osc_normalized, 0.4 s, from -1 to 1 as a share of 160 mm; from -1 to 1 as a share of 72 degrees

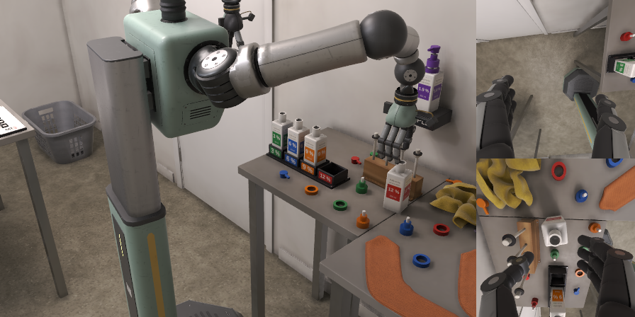R 567 -314 1039, 0 1 -100, -96 -30 0, 71, tips 0 -45 145, 23 43 146, 0 43 147, -23 43 147. L 442 427 1157, 0 0 -100, 0 -100 0, 126, tips 0 76 145, 23 -74 147, 0 -74 147, -23 -74 147. Base. Camera -411 -1212 1720, 41 78 -48, 88 -48 -3

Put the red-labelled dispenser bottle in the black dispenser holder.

[0.029, -0.084, -0.019, -0.001, -0.001, 0.042, -0.13, 0.000, 0.000, 0.000, 0.000, 0.000, 0.000, 0.000, 0.000, 0.000, 0.000, 0.000, 0.000, 0.000, -0.002, 0.001, 0.000, 0.000, 0.000, -1.00, 0.000, 0.000, 0.000, 0.000, 0.000, 0.000, 0.000, 0.000, 0.000, 0.000, 0.000, 0.000, 0.000, 0.000, 0.000]
